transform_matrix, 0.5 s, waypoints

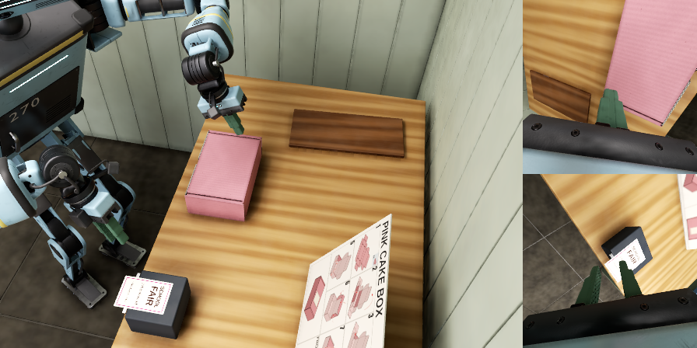R 557 -169 177, 42 6 -91, 90 12 42, 30. L 565 258 166, 36 18 -91, -83 -39 -40, 0. Base. Camera 1178 -476 1118, -38 52 -77, 81 59 -1
right matrix: -0.131 0.898 0.419 0.557 0.991 0.117 0.060 -0.169 0.005 0.424 -0.906 0.177; gripper: 0.030
left matrix: 0.429 -0.827 0.364 0.565 -0.903 -0.391 0.177 0.258 -0.004 -0.405 -0.914 0.166; gripper: 0.000
base: 0.000 0.000 0.000

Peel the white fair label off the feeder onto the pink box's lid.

right matrix: -0.131 0.899 0.418 0.558 0.991 0.117 0.058 -0.169 0.003 0.422 -0.907 0.177
left matrix: 0.429 -0.826 0.365 0.565 -0.903 -0.391 0.176 0.259 -0.003 -0.405 -0.914 0.166
base: -0.001 0.001 -0.010
